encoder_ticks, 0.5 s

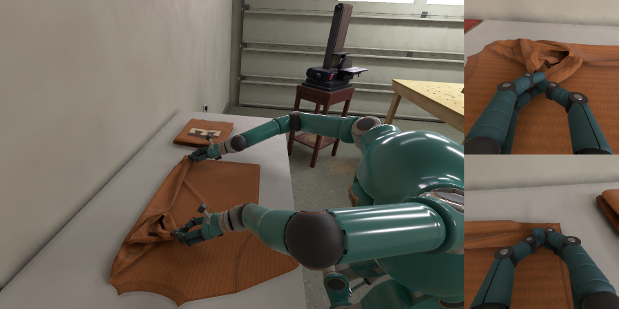R joints 87 65 -68 81 -162 36 -13, 791 -302 34, 91 0 -43, 0 -100 0, 0, tips 0 -4 144, 12 -6 142, -12 8 146. L joints 120 56 -113 104 -164 60 27, 701 153 33, 89 1 -45, 1 -100 -1, 0, tips 0 2 143, 12 -3 146, -12 -2 146. Torso joints 367. Base. Camera 488 673 622, 10 -87 -49, -99 -14 4
3038,2787,1279,2971,206,2463,1900,0,0,-4,144,12,-6,142,-12,8,146,3417,2683,759,3230,179,2735,2357,0,0,2,143,12,-3,146,-12,-2,146,367,0,0,2048

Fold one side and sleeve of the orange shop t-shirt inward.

3034,2795,1280,2980,206,2458,1900,1,0,19,128,12,-19,135,-12,-12,136,3433,2703,756,3255,228,2721,2330,0,0,6,144,12,-5,147,-12,-5,147,367,0,0,2048
